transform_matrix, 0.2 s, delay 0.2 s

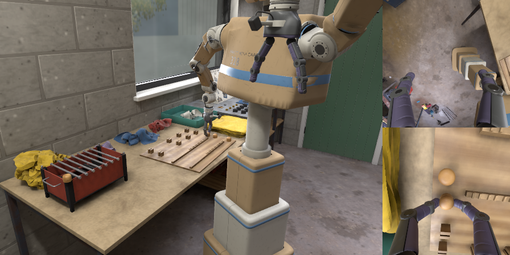R -140 -588 30, 0 0 -100, 83 56 0, 23, tips 0 -20 145, 0 20 146. L 320 360 560, 0 0 -100, 0 -100 0, 126, tips 0 75 146, 0 -74 147. Base. Camera 807 808 672, -48 -81 -34, -86 50 1
right matrix: -0.555 0.832 0.004 -0.140 0.832 0.555 -0.001 -0.588 -0.003 0.003 -1.000 0.030; gripper: 0.023; thumb: 0.000 -0.020 0.145; index: 0.000 0.020 0.146
left matrix: 1.000 0.000 -0.002 0.320 0.000 -1.000 0.002 0.360 -0.002 -0.002 -1.000 0.560; gripper: 0.126; thumb: 0.000 0.075 0.146; index: 0.000 -0.074 0.147
base: 0.000 0.000 0.000

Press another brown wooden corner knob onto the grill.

right matrix: -0.555 0.832 0.004 -0.140 0.832 0.555 -0.001 -0.588 -0.003 0.003 -1.000 0.068; gripper: 0.008; thumb: 0.000 0.018 0.122; index: 0.000 -0.031 0.108
left matrix: 1.000 0.000 -0.003 0.320 0.000 -1.000 0.001 0.360 -0.003 -0.001 -1.000 0.560
